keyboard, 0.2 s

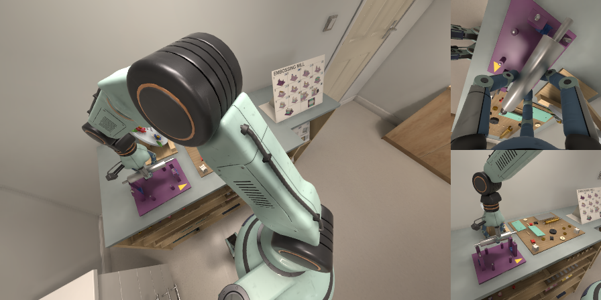R -310 544 277, 1 100 1, -54 0 84, 37, tips 0 -22 146, 22 19 149, -22 18 149. Base. Camera 690, 0 82 57, 100 0 0

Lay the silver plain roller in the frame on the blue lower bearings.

> a2 f16 x15
